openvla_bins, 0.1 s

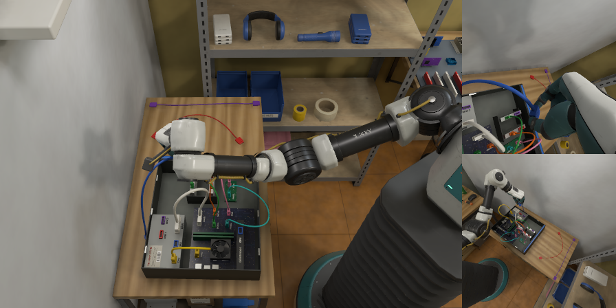R -149 6 1040, 11 52 85, -64 -61 46, 6, tips 15 33 125, 16 62 126, 7 45 63, -10 43 56, -22 42 51. Base. Camera 1215, 0 -59 -81

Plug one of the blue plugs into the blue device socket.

128 128 128 128 128 128 0 128 128 128 128 128 128 128 128 128 128 128 128 128 128 128 135 145 122
